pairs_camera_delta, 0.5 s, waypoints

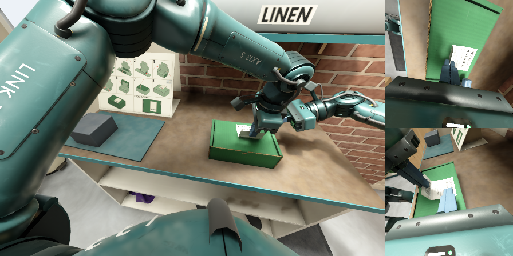R 263 -23 463, -88 22 43, 20 -64 74, 0. L 200 15 421, 4 60 80, 17 -79 59, 0. Base. Head 10 42. Camera 407, 0 -74 -67

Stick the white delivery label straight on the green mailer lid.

R: position x=-36 y=+19 z=+26 rotation rx=+0.0 ry=+0.1 rz=+0.0 grip=+1 | L: position x=+1 y=+6 z=+5 rotation rx=-0.5 ry=-0.1 rz=+0.1 grip=-1
